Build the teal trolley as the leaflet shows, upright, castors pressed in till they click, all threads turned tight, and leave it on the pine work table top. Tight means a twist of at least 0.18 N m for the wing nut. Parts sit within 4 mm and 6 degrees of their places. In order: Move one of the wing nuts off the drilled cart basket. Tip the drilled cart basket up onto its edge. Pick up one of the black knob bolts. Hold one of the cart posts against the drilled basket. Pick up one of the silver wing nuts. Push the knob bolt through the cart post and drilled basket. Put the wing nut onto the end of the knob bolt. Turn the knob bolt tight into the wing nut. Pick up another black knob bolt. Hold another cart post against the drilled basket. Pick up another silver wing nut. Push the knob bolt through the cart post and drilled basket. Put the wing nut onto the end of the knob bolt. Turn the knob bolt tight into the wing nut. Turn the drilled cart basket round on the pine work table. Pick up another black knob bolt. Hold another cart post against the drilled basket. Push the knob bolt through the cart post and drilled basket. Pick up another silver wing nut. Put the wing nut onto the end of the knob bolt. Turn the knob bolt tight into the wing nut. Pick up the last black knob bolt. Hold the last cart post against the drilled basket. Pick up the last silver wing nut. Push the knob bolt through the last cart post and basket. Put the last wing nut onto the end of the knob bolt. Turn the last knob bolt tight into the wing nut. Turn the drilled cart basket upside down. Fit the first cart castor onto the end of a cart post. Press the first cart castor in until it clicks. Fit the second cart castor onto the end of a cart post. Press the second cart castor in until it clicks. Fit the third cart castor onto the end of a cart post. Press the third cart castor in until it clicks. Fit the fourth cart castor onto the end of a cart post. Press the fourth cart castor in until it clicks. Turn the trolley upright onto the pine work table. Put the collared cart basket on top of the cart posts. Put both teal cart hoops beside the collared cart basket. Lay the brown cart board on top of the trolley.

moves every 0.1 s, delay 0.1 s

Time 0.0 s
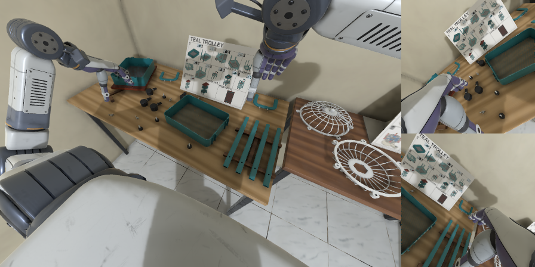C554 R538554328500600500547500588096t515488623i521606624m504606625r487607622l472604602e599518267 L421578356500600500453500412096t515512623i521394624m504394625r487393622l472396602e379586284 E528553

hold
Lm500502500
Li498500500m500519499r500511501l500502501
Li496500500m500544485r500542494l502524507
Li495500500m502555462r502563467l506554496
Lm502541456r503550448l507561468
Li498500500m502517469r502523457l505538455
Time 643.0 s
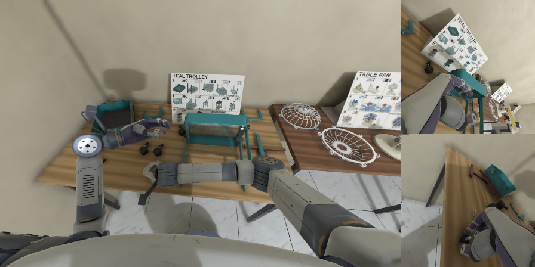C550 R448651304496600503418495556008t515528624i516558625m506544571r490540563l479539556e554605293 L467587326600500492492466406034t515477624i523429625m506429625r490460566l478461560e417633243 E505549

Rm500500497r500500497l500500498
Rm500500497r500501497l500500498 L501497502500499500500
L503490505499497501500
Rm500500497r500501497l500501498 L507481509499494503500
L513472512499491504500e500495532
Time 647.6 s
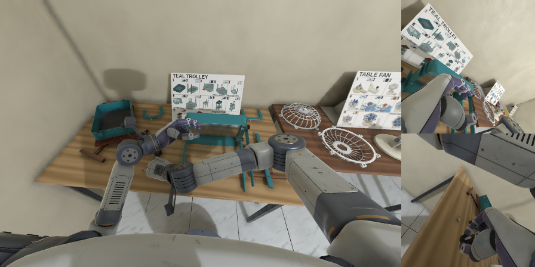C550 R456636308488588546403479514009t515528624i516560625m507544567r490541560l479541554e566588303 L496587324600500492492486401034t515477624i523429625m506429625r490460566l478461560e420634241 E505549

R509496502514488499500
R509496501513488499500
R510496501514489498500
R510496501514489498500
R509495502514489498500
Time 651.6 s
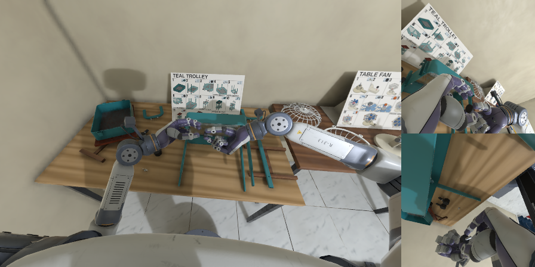C550 R507592323402492515488597479009t514528624i516560625m507544568r490541560l478540555e624575272 L496587324600500492492486401034t515477624i523429625m506429625r490460566l478461560e420634241 E505549

R510490500507496494500
R507493500505497496500
hold
hold
hold
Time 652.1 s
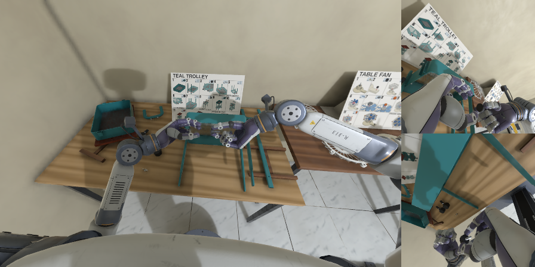C550 R512587323400500508499600491009t514528624i516560625m507544568r490541560l478540555e626570272 L496587324600500492492486401034t515477624i523429625m506429625r490460566l478461560e420634241 E505549

hold
R500500500 L503500500
Rt502505499 L506500500
L511499500500500501500
L515499499500500502500
L516499499501500502500
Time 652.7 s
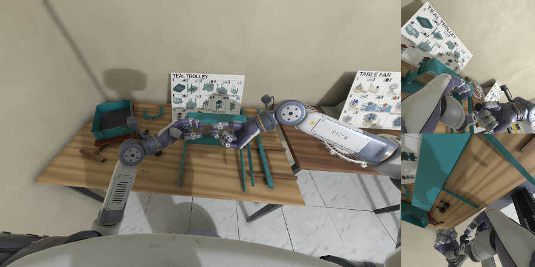C550 R512587323400500508499600491009t515528624i516560625m507544568r490541560l478540555e626570272 L498587324600501492492486401034t515477624i523429625m506429625r490460566l478461560e422634243 E505549

L515500499
L514500499500500501500
L511500499e502499504
L508500499e495498504
L504501500e493498504
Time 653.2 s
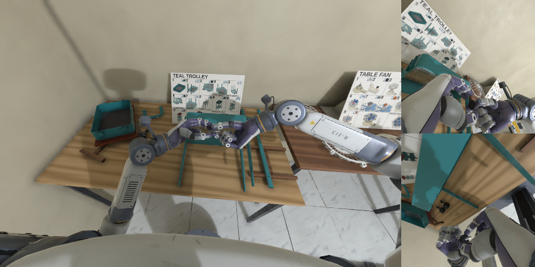C550 R512588323400500508499600491009t515528624i516560625m507544568r490541560l478540555e626571272 L506587323600503492492486401034t515477624i523429625m506429625r490460566l478461560e427635245 E505549

L502500500e496499503
hold
hold
hold
Lt500495500i500504500m500505500
hold
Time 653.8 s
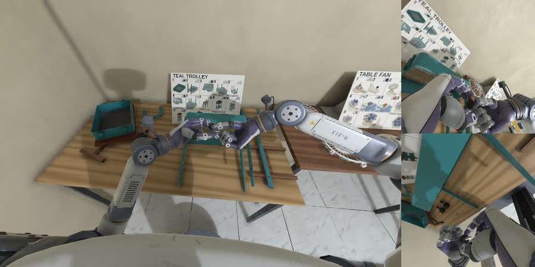C550 R512588323400500508499600491009t515528624i516560625m507544568r490541560l478540555e626571272 L507587323600503492492486401034t515477624i523429625m506429625r490460566l478461560e425635246 E505549

Lt500495500i500504500m500505500
Lt500496500i500505500m500505500
Lt500496500m500505500
Lt500496500i500505500m500505500
Lt500496500i500505500m500505500
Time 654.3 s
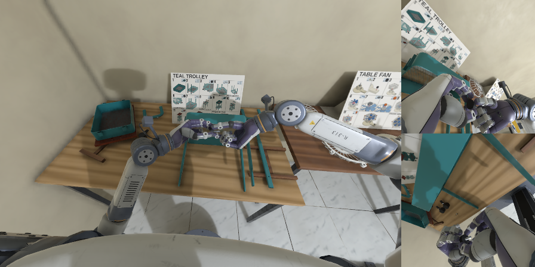C550 R512588323400500508499600491009t516528624i516560625m507544568r490541560l478540555e626571272 L507587323600503492492486401019t515470624i523436625m506437625r490460566l478461560e425635246 E505549

Lt500501500i500505500m501500500
Lt500499500i500501500m500501500
Lt500494498i500501499m500503498r500500499l501500499
Lt501488497i499503499m499505498r500500497l501500497
Lt501490497
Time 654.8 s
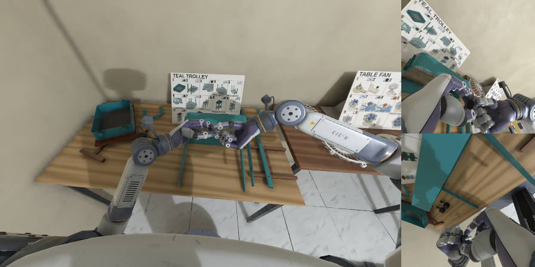C550 R512588323400500508499600491009t516528624i516560625m507544568r490541560l478540555e626571272 L507587323600503492492486401016t515470624i524439625m506439625r490460566l479461559e425635246 E505549

Rt499505499 Lr500500497l501500497
Lt500492498r500500497l501500497
Li500504498
Lr500500497l500500498
Lt501491498r500500497l500500498
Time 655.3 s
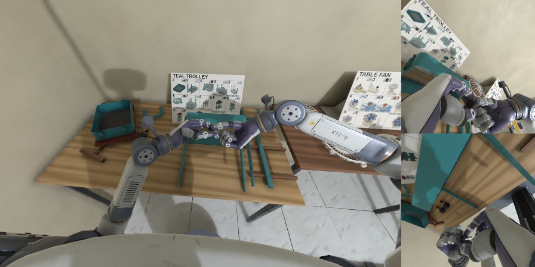C550 R512588323400500508499600491009t515528624i516560625m507544568r490541560l478540555e626571272 L507587323600503492492486401015t515469624i523439625m506439625r490460561l479461555e425635246 E505549

Rt500503500i500498500 Ll500499498
Rt501500500i500501500 Lr500499498l500499498
Rt500498500i500502500 Lr500499498
Rt500496500i500504500
Rt499492500i499511500m500500502r500500502l500500501 Li499504499m500505498r500499499l500499499
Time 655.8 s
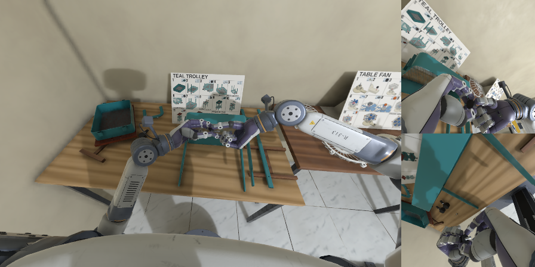C550 R512588323400500508499600491011t515527625i516561625m507544568r490541560l478540555e626571272 L507587323600503492492486401015t515469624i524439625m506439625r490460558l479460552e425635246 E505549

Rt500495500i499509500r500499503l501499502
Rt500498500m500500502r500499504l501499504 Lt501490497r499499499l500499499
Rm500500502l501499502 Lr499499499l500499499
Rt500501500m499500502r500500502l500500502 Li499505499r499499499
Rm499500502r500500502 Lr500498499
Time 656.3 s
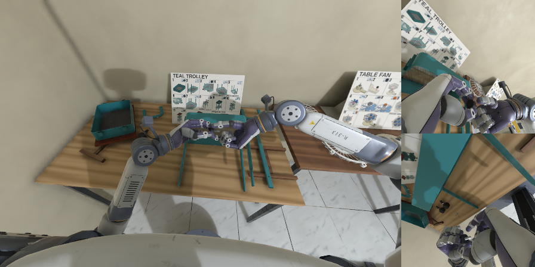C550 R512588323400500508499600491021t515521625i515571625m507544571r490540564l479539558e626571272 L507587323600503492492486401015t515468624i524439625m506439625r490458556l478459551e425635246 E505549

R501500500m500500502 Lm500506498
R503500500m500500502 Lt501490497
R508500499m500500502 Lt501489497
R515500499
R520500498l501500501
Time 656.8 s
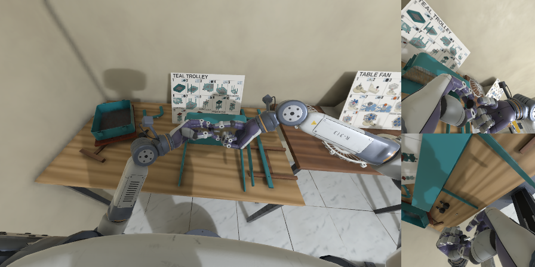C550 R514588323400500508499600491020t515522625i515571626m506544573r490540566l478539559e627570271 L507587323600503492492486401015t515468624i524439625m506439625r490457555l478458550e425635246 E505549

R522500498
R519500498
R514500499
R508500500
R503500500
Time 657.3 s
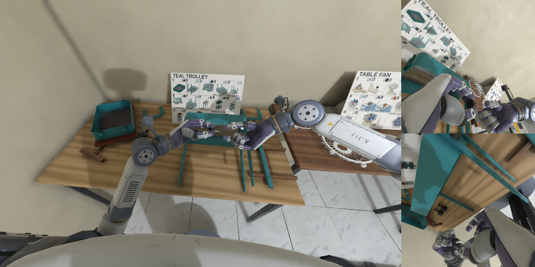C550 R524588322400500508499600491020t515522625i515571626m506543574r490540566l479539560e631569263 L507587323600503492492486401015t515468624i524439625m506439625r490457555l478458550e425635246 E505549

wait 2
Rt500499500i500502500m500500501
Rt500492501i501510502m499501510
Rt500480502i503521502m498514535
Rt500472499i507527499m498537546
Rt500475497i504521497m499557537
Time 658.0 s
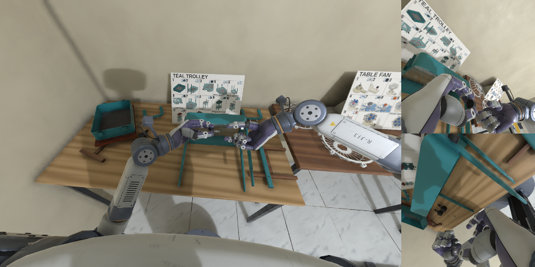C550 R524588322400500508499600491045t515508627i517588628m505549599r490540566l479539560e631569262 L507587323600503492492486401015t515468624i524439625m506439625r490457555l478458550e425635246 E505549

Ri505514497m502543516
Rm502525502
Rm502512499
hold
Rm500504500
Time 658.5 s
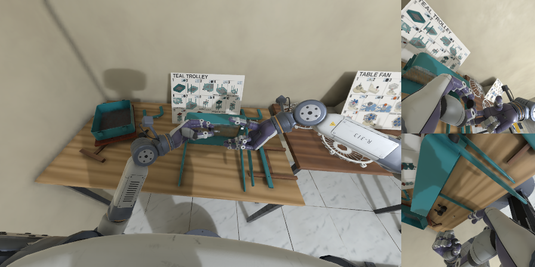C550 R524588322400500508499600491096t515488623i523606624m506603625r490540566l479539560e631569262 L507587323600503492492486401015t515468624i524439625m506439625r490457555l478458550e425635246 E505549

hold
hold
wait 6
R501500500499502499500t500504501i500496501m500497500 Li499506498
R503499500496504499500t500516501i500485501m500487500
R505499499493507499500m500487500
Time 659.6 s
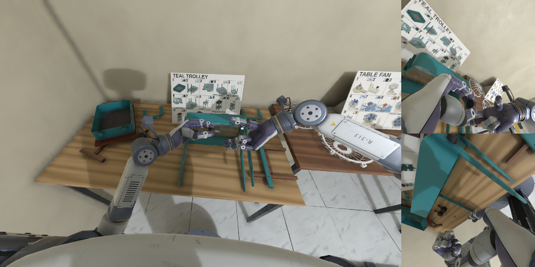C550 R525587322401501511500599488092t515494624i523599626m506602625r490540566l479539560e632568262 L507587323600503492492486401014t515468624i524439625m506439625r490457555l478458550e425635246 E505549

R507499498490509499500t500512500i501489500m500487500
R508499498488511499500t500511500i501489500m500488500
R508500499487513499500t500514500i500488500m500488500
R508500499487513499500t500514500i500488500m500488500
R509500499487513499500t500511500i500489500m500488500
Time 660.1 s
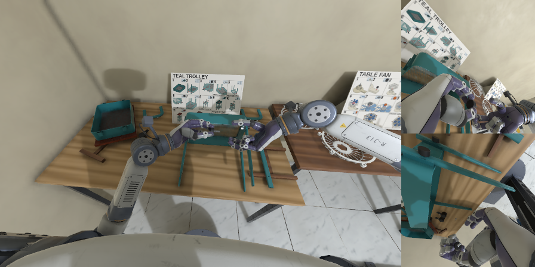C550 R529587322405507531497594467049t515516625i524579625m506581625r490540566l479539560e634565258 L507587323600503492492486401014t515469624i524439625m506439625r490457555l478458550e425635246 E505549

R509502498487513499500t500502500i500495500m500490500
R509503499487513499500t500502500i500495500m500495500e504492493
R509503499487513499500i500498500m501500500e503493494
R508503499487512499500t500506499i500496499m500499499r500500498l500501498e502495496
R508505499487512499500t500502500i500499500m500499500r501500500l500500499e502494497
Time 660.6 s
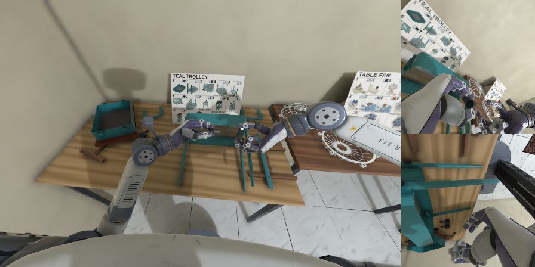C550 R534590322414518548489585448036t515521625i524572625m506573625r490540566l479539560e636563255 L507587323600503492492486401014t515469624i524439625m506439625r490457555l478458550e425635246 E505549

R509506500487513499500t501505499i500497500m500496500r500500499l500500499e502497496
R509506500487513499500t500499500i500501500m500499500r500500501l500500501e501498497
R509507500487513499500i500501500m500500501
R510507501487513499500
R510508501487512499500m500501500
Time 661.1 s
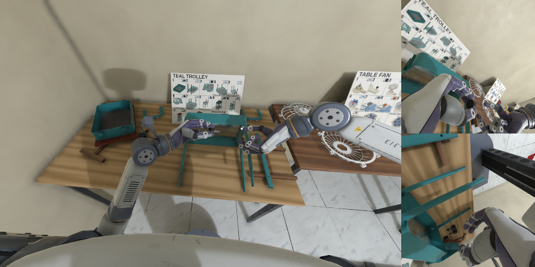C550 R540593322428533561476570433033t515523624i524571625m506571625r490540566l479539559e636561253 L507587323600503492492486401014t515469624i524439625m506439625r490457555l478458550e425635246 E505549

R510508501487512499500
R510509502487513498500
R510509503487513498500
R510508503487513499500
R511508504486513499500
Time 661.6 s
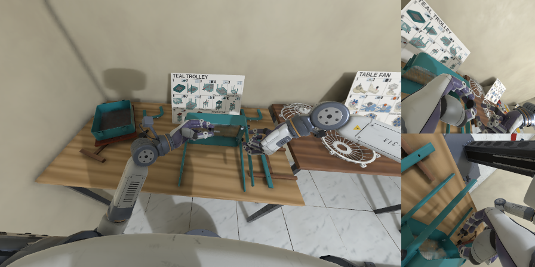C550 R546599324445551566460554426033t515523624i524571625m506571625r490540566l479539559e637560253 L507587323600503492492486401014t515469624i524439625m506439625r490457555l478458550e425635246 E505549

R511507504487513499500
R511507505487513499500
R511507505487513499500
R511507506487513499500
R511507506487512499500
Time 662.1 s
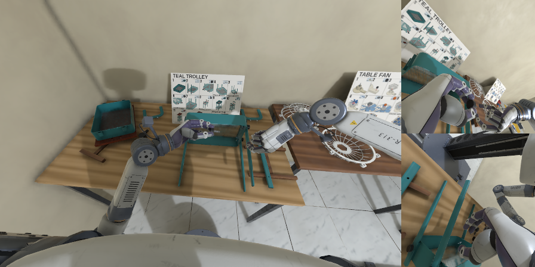C550 R553603326462568563442535427033t515523624i524571625m506572625r490540566l479539559e636560255 L507587323600503492492486401014t515469624i524439625m506439625r490457555l478458550e425635246 E505549

R511506507487512499500
R511506507487513498500
R511506507487513498500
R511506507487513499500
R511507507487513499500
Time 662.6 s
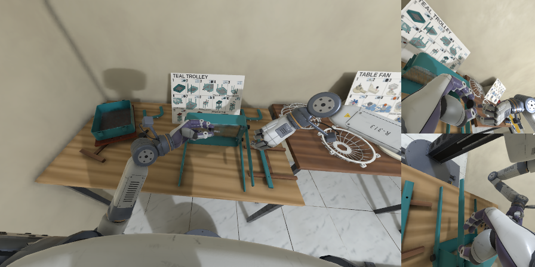C550 R559607329478583551426520436033t515523624i524571625m506572625r490540566l479539559e635560259 L507587323600503492492486401014t515469624i524439625m506439625r490457555l478458550e425635246 E505549

R511507507487513499500
R511508507487513499500
R511508506487513499500e496497509
R511509506487513498500
R511510506488512498500
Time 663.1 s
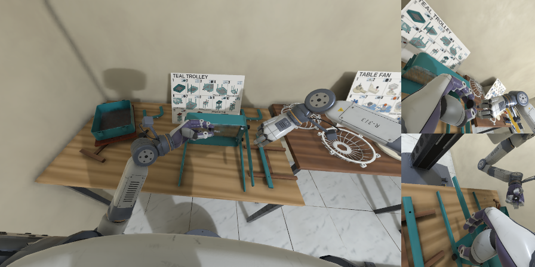C550 R567612333491595530411506455033t515523624i524571625m506572625r490540566l479539559e632559264 L507587323600503492492486401014t515469624i524439625m506439625r490457555l478458550e425635246 E505549

R510511505487512499500
R510512505487513499500
R510514504487513499500
R510515503487513499500
R510516503487513499500
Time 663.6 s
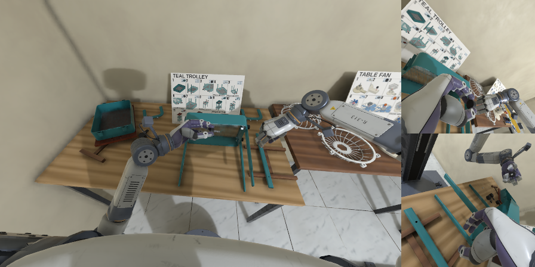C550 R572620334497600507403499477033t515523624i524571625m506572625r490540566l479539559e630561267 L507587323600503492492486401014t515469624i524439625m506439625r490457555l478458550e425635246 E505549

R510517503487513498500
R510518502488513498500
R510519502488513499500
R509519501488511499500
R508520501490510499500
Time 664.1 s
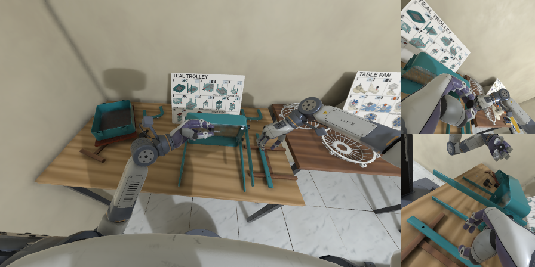C550 R578630334499599483400499501033t515523624i524571625m506572625r490540566l479539559e627565271 L507587323600503492492486401014t515469624i524439625m506439625r490457555l478458550e425635246 E505549

R505520501493507499500 Lt500490498
R504520500496504499500
R502515500498502500500
R500510500
R500504500
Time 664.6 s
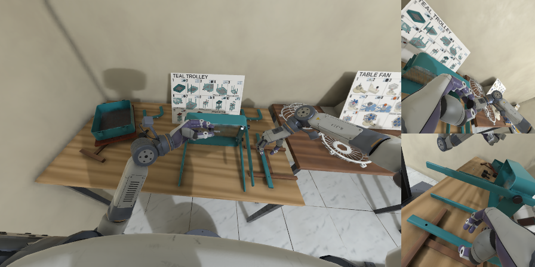C550 R579638334497597475400499508033t515523624i524571625m506572625r490540566l479539559e626568273 L507587323600503492492486401015t515469625i524440625m506439625r490457555l478458550e425635246 E505549

R500501500
hold
hold
R500503500
R500506500
R500511500
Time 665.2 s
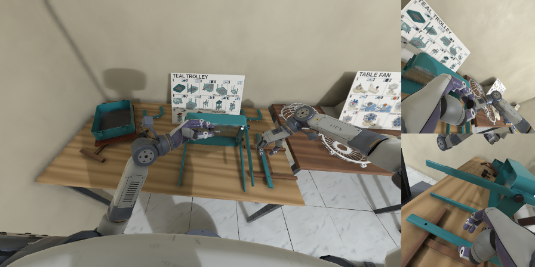C550 R579639334497597476400499508033t515523624i524571625m506572625r490540566l479539559e625569273 L507587323600503492492486401015t515469625i524440625m506439625r490457555l478458550e425635246 E505549

R500515500 Lt501489497
R500516500
R500516500
R499513499
R500507500
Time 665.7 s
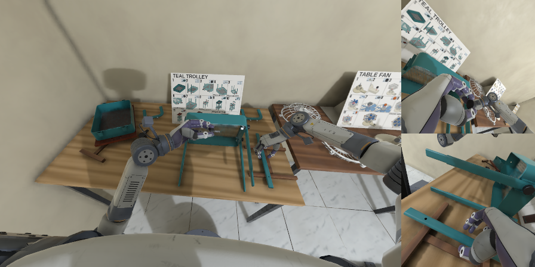C550 R579647334497597475400499508033t515523624i524571625m506572625r490540566l479539559e623573274 L507587323600503492492486401015t515469625i524440625m506439625r490457555l478458550e425635246 E505549

R500503500
hold
hold
hold
Rt500504500i500495500m500496500
hold
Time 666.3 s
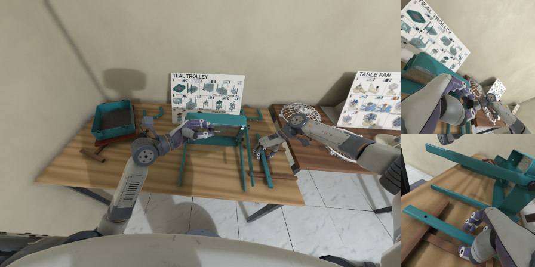C550 R579649334498597476400500508032t515524624i524570625m506571625r490540566l479539559e623573274 L507587323600503492492486401015t515469625i524440625m506439625r490457555l478458550e425635246 E505549

Rt500504500i500495500m500496500
Rt500503500i500495500m500496500
Rt500503500i500495500m500496500
Rt500503500i500495500m500496500
Rt500503500i500495500m500496500
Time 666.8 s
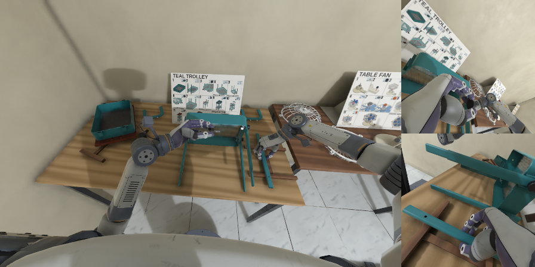C550 R579649334497597476400499508020t515528624i524563626m506564625r490540566l479539559e623573274 L507587323600503492492486401015t515469625i524440625m506439625r490457555l478458550e425635246 E505549

Rt500499500i499500500m500496500
Rm500495500
Rt500502500i500497499m500500499
Rt501508499i500494499m500499499r500500499l500500499
Rt501512497i499493498m500498498r500500497l500500497
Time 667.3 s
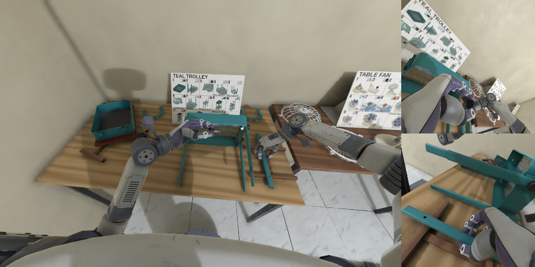C550 R579649334498597476400500508018t515528625i524561625m506561625r490540566l479539559e623573274 L507587323600503492492486401015t515469625i524440625m506439625r490457555l478458550e425635246 E505549

Rt501513496i499493498m500496498l501500497
Rt501512497r500500497
Rm500495499r500500497l501501498 Lt502489497
Rl501501498
Rr500500497l500500498
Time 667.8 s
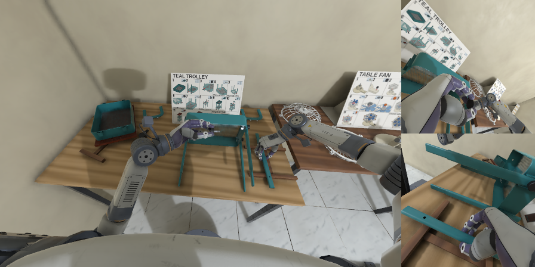C550 R579649334497597476400500508016t515530624i524560626m507561625r490540562l479540556e623573274 L507587323600503492492486401015t515469625i524440625m506439625r490457555l478458550e425635246 E505549

Rt501512497r500500497l500500498
hold
R500499500i498493498m499496498r500501497l500501498
R500496500
R500490500
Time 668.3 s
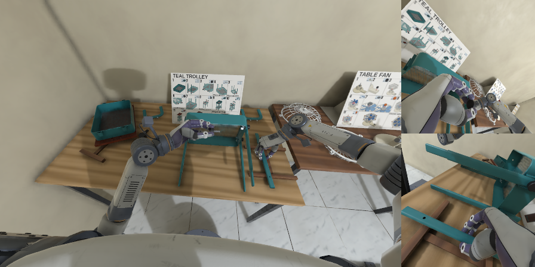C550 R579648334498597476400500508016t515530624i524560626m506561625r490541557l479541552e623573274 L507587323600503492492486401015t516469625i524440625m506439625r490457555l478458550e425635246 E505549

R500483500t502512497r499501499l500501499
R500475500
R500468500
R500461500499500501500i499492498r500502499
R500454500
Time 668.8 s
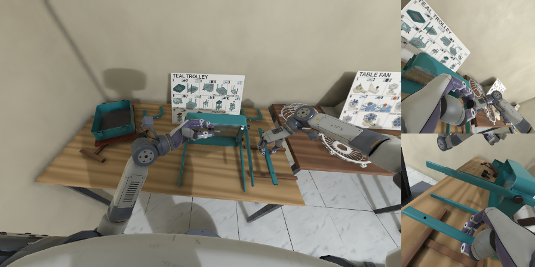C550 R579636334497597476400499508016t515530624i523560626m506561625r490542556l478542551e626569273 L507587323600503492492486401015t516469625i524440625m506439625r490457555l478458550e425635246 E505549

R500449500500500501500e506479497
R500447500500500501500e505477498
R500447500
R500447500
R500449500
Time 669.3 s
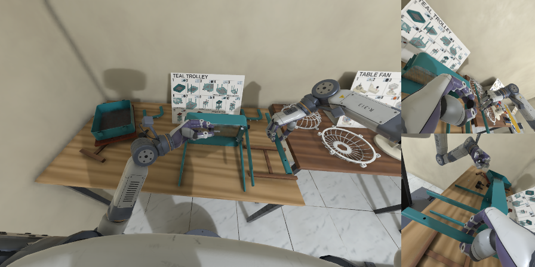C550 R579608334496597476400498508016t515529624i524560626m506561625r490543556l478542551e629558270 L507587323600503492492486401015t516469625i524440625m506439625r490457555l478458550e425635246 E505549

R500454500500500499500
R500463500500500498500
R499475500
R499486501 Lt500488496m500505498
R500494501
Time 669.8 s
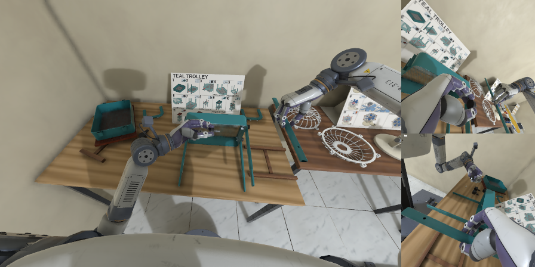C550 R579588334498597476400500508016t515529624i524560626m506561625r490543556l478542551e629550270 L507587323600503492492486401015t516469625i524440625m506439625r490457555l478458550e425635246 E505549

hold
hold
hold
R500498500 L500498500
R500491500e500490500 L500492500e500491500
R500482500e500481500 L500483500e499482500
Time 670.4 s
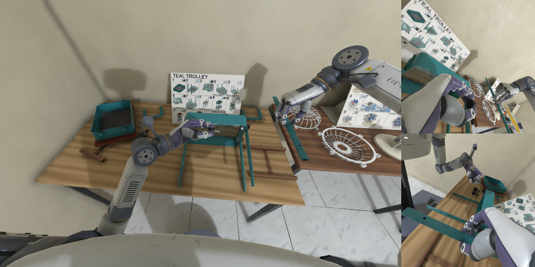C550 R579587334498597476400500508016t515529624i524560626m506561625r490543556l478542551e629550271 L507587323600503492492486401014t515469624i524440625m506439625r490457555l478458550e425635246 E505549

R500476499e500477500 L500476499e500478501
R500475499e500478500 L500475499e501479503
R500477500e500479500 L500477500e501479502
R500481500e500480500 L500481501e500480499
R500488500e500483500 L500488500e499482495
